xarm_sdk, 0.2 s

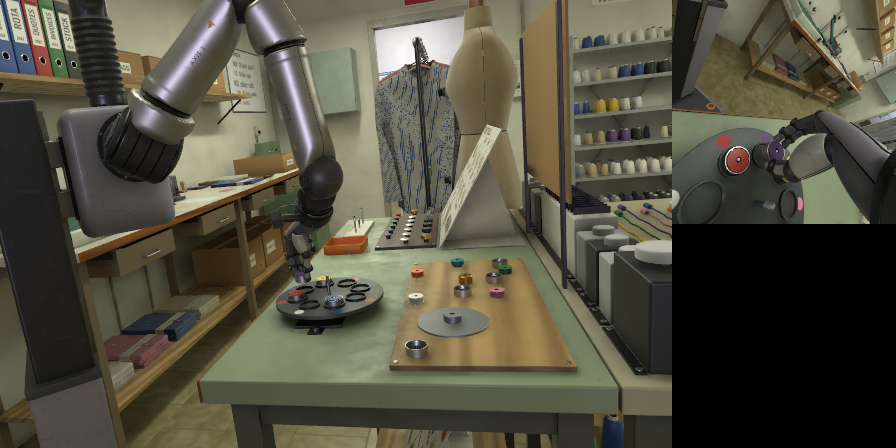R 289 -210 53, 0 0 -100, 6 100 0, 23, tips 12 21 104, 20 56 105, 6 56 105, -8 36 46. Base. Camera -76 -975 304, 49 85 -20, 85 -52 -11
arm.set_servo_cartesian([288.6, -210.4, 53.0, 179.8, -0.3, 176.6])
arm.set_gripper_position(241)
arm.move_thumb(12.3, 20.6, 104.3)
arm.move_index(19.7, 55.8, 105.2)
arm.move_middle(5.6, 56.1, 105.1)
arm.move_ring(-8.5, 35.8, 46.5)
base.move(0.0, 0.0, 0.0)

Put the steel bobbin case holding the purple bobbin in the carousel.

arm.set_servo_cartesian([289.8, -210.9, 52.4, 179.7, -0.3, 176.6])
arm.set_gripper_position(86)
arm.move_thumb(13.6, 34.2, 101.2)
arm.move_index(18.7, 48.3, 103.2)
arm.move_middle(5.4, 49.8, 103.0)
arm.move_ring(-8.4, 35.9, 46.4)
base.move(0.1, 0.0, 0.0)
